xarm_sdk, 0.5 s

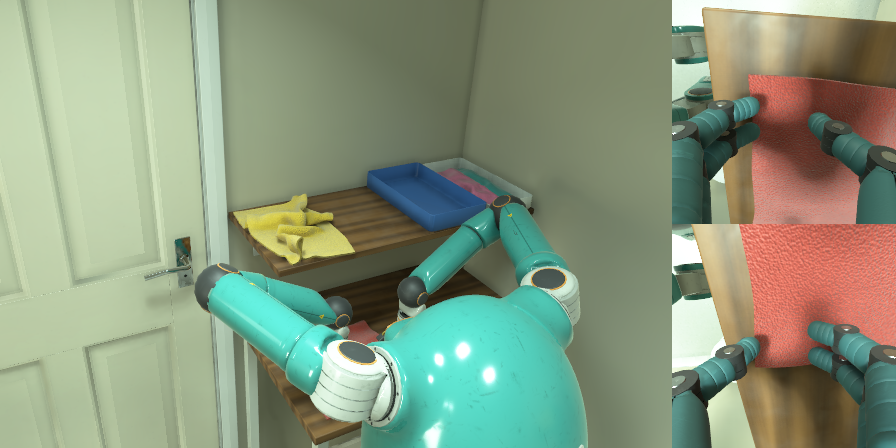R 319 -140 41, 0 0 -100, 100 -10 0, 38, tips 0 -28 145, 12 26 146, -12 27 146. L 338 60 40, 0 0 -100, 100 -5 0, 38, tips 0 28 146, 12 -27 147, -12 -27 147. Base. Camera -599 680 1069, 74 -49 -46, -53 -85 4
right.set_servo_cartesian([318.9, -139.9, 40.7, 179.9, -0.1, 84.3])
right.set_gripper_position(253)
right.move_thumb(0.0, -27.8, 145.4)
right.move_index(11.5, 26.5, 146.5)
right.move_middle(-11.5, 27.2, 146.2)
left.set_servo_cartesian([337.6, 59.8, 40.4, 179.8, -0.2, 87.4])
left.set_gripper_position(256)
left.move_thumb(0.0, 28.0, 145.9)
left.move_index(11.5, -27.0, 146.8)
left.move_middle(-11.5, -27.1, 146.7)
base.move(0.0, 0.0, 0.0)

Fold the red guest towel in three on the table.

right.set_servo_cartesian([319.2, -140.8, 17.7, 179.9, -0.1, 84.3])
right.set_gripper_position(255)
right.move_thumb(0.0, -27.9, 145.2)
right.move_index(11.5, 26.8, 146.6)
left.set_servo_cartesian([337.8, 58.7, 17.0, 179.9, -0.2, 87.4])
left.move_thumb(0.0, 28.8, 145.4)
left.move_index(11.5, -27.1, 146.8)
left.move_middle(-11.5, -27.2, 146.7)
